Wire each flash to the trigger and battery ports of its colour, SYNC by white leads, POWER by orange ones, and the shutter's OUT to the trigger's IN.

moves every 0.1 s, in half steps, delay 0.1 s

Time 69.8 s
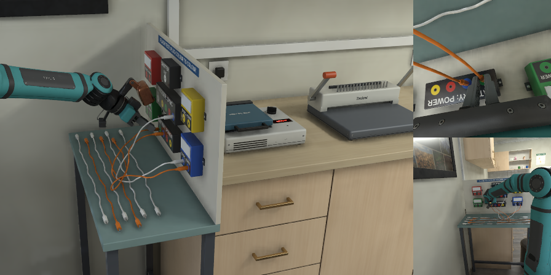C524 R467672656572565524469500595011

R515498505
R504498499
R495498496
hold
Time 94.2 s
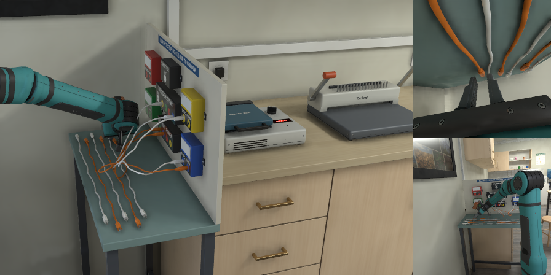C524 R428696691471564571407500463020

R509516504
R506510502
hold
hold
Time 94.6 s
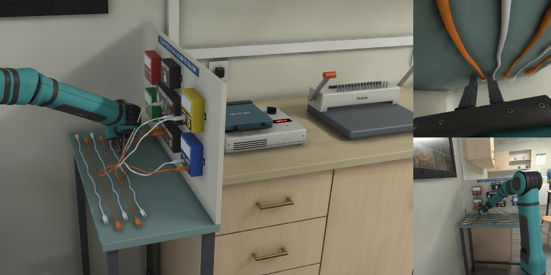C524 R429699691471564571407500462020

R501500498498500499480
hold
hold
hold
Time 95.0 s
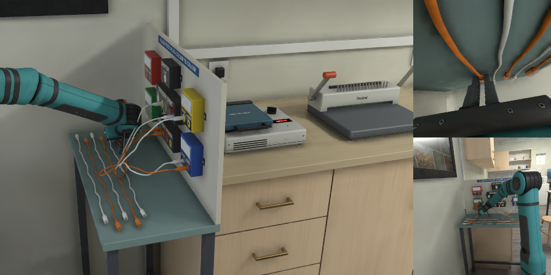C524 R430699691471564571407500462010

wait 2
R485474489
R472448480500502500500
R455432467501512498500
R450442463500522500500
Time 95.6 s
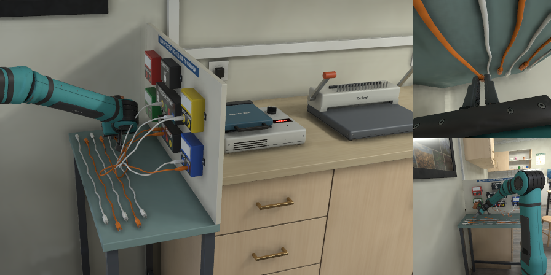C524 R425692688473565571406500465010

R458456469500534500500
R475470479500538500500
R485476488501542498500
R492478490500542498500
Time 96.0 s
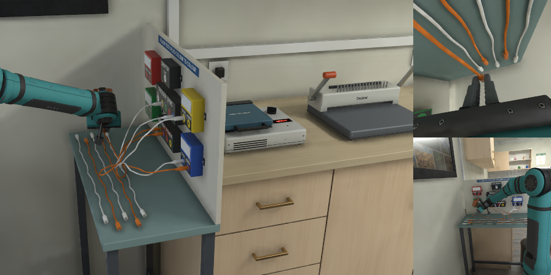C524 R420685684490565576401500488010

R493478491500542500500
R496476492500542500500
R498476492500542500500
R501472492500542498500
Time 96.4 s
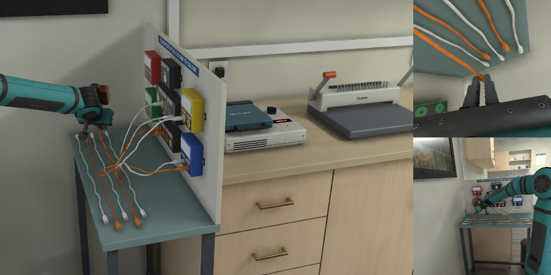C524 R419681682511565575401500515010

R505470493502542498500
R509470494502542500500
R513470494502540499500
R517470494500540500500
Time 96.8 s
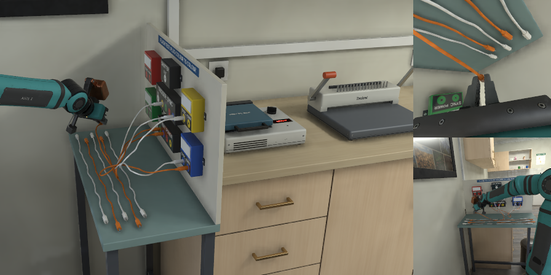C524 R420676681531564570409500541010

R520468495500540500500
R525466496500542500500
R531466497500542500500
R537468496500544500500
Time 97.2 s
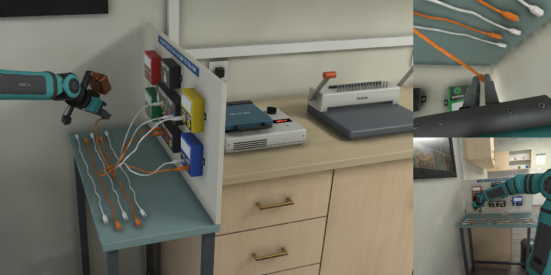C524 R424671681546565561420500561010

R540470498502544499500
R541474497500544497500
R540480498500544497500
R537486499501544498500
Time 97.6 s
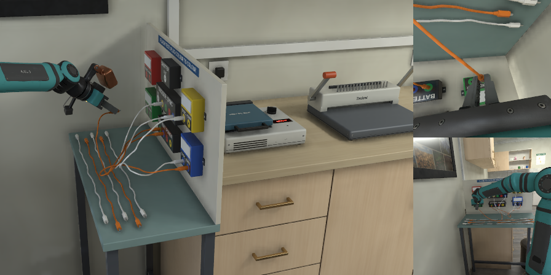C524 R433666681563564543443500582010

R538500502500542500500
R542512504500540500500
R553526511500530500500
R564534518
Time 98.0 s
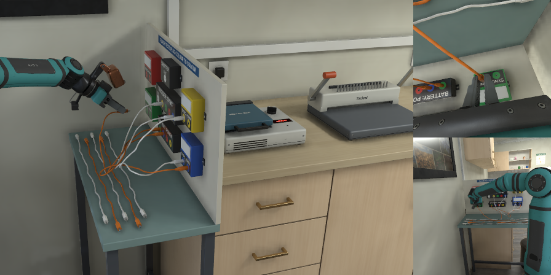C524 R441668682572564526466500594010

R554528515500506500500
R529514508
hold
hold
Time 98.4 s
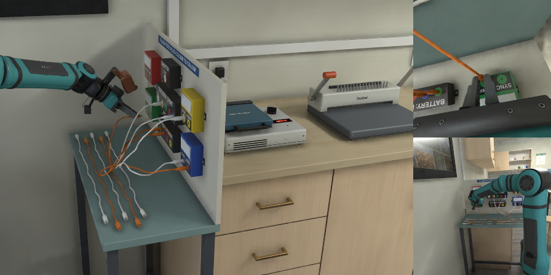C524 R448672685573564524468500595010

hold
R520498504500496500500
R537496510500494500500
R539496509
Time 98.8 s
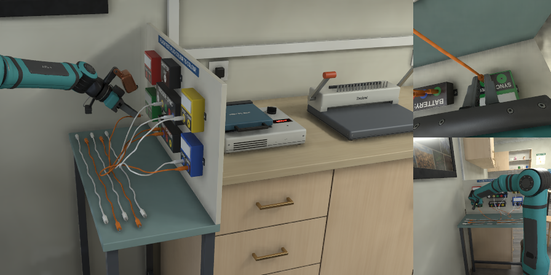C524 R450672685572564525467500594010

R526496505
R514496503
R513498505
R519498507
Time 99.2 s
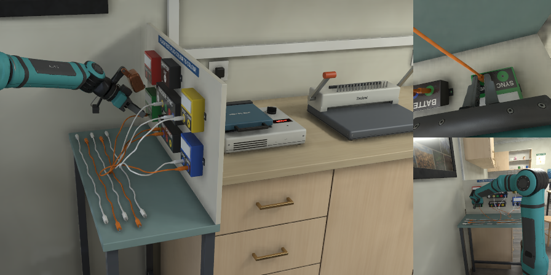C524 R455672687572564526466500594010

R524498509
R521498507
hold
R502498501
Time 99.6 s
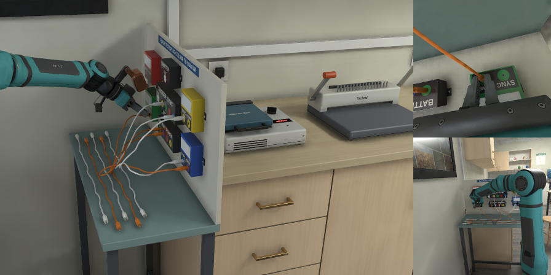C524 R457672687571565525466500594011

R494498498
R492498497
hold
hold
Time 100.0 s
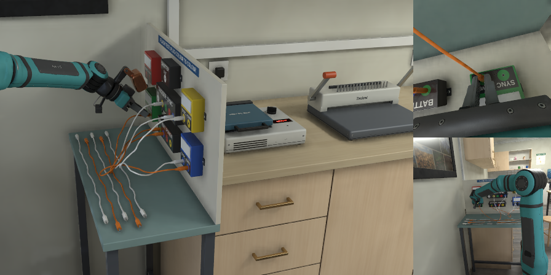C524 R457672687572564526466500594010

R497498497500500500510
R499498497
hold
R497492497
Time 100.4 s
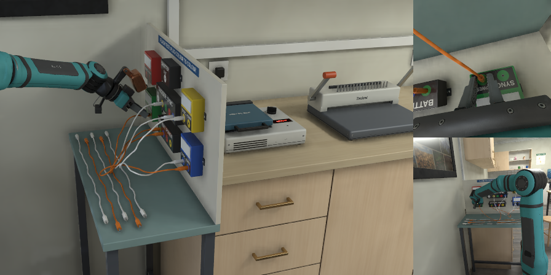C524 R457672688572564526466500594020

R474470489500496500500
R451446482500492500506
R442442478500480500500
R446454483500468500500
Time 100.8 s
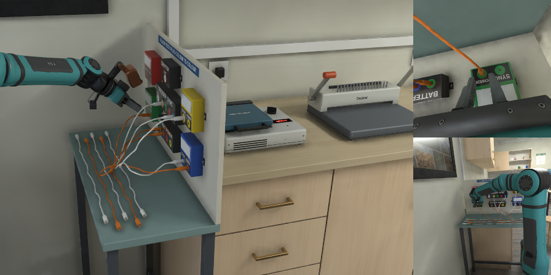C524 R449664685571564530461500592026

R457470488500460500500
R462478492502458501500
R463486492502456501500
R464488492500456500500
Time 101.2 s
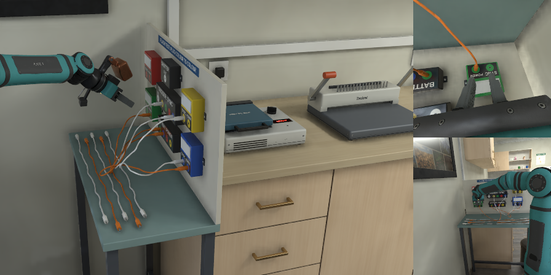C524 R442660684560564548438500578026

R462492490500456500500
R459498492500456500500
R459500492501456501500
R457506491500456500500
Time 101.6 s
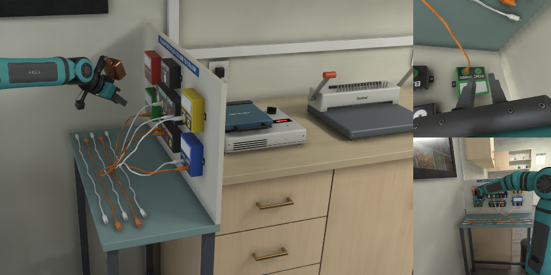C524 R434660682544564563418500557026

R458510493500456500500
R456516494500456500500
R459522494501454502500
R460526493501454502500
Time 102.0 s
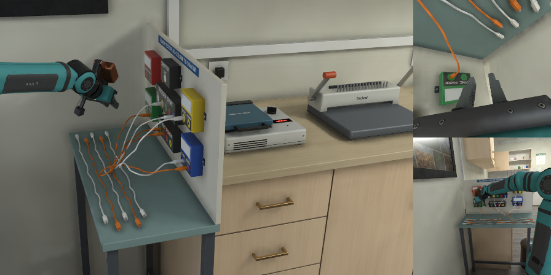C524 R427663681525564572405500532026

R462534494500456500500
R464542495500456500500
R469554498500456500500
R474564501500456500500
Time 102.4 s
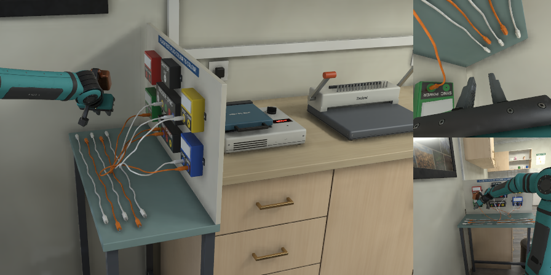C524 R421670680506564576400500507026

R478578509500462500500
R483582517500470500500
R489558515500482502500
R495526507
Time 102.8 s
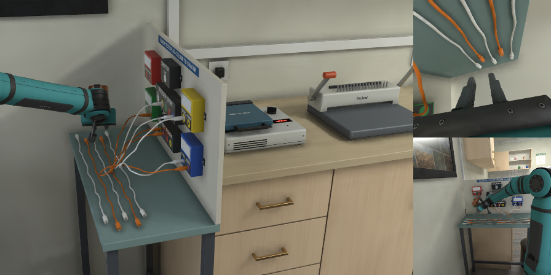C524 R417686683488564576401500484026

hold
hold
hold
R496516522500500500497
R493536541
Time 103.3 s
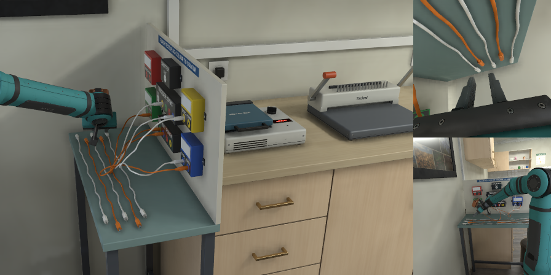C524 R417686683487564576401500483026

R491550551
R492546543
R494540525
R498532510500500498500
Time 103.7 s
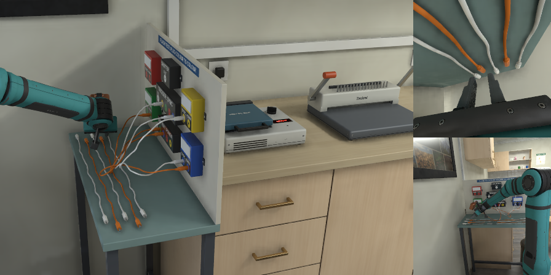C524 R416695692487564575402500483023

R500520500
hold
hold
hold
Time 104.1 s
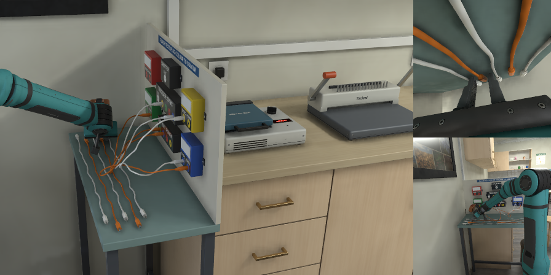C524 R416699693487564576402500483023

R498500498500500500476
hold
hold
hold
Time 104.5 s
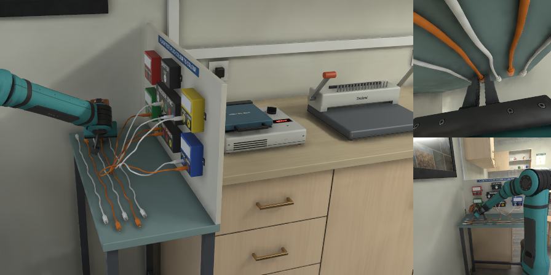C524 R415699693487564576402500483011

R500496500
R500476500
R498450500
R498424498
R498416498
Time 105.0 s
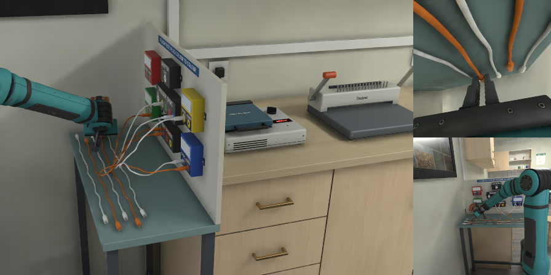C524 R416693693487564575401500483011

R498440498
R498470498
hold
hold
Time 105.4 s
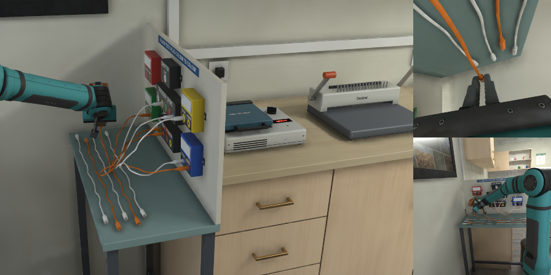C524 R415684693487564575401500483011

R502470466500516498500
R504444432499532496500
R504422404501544492500
R508426400499544492500
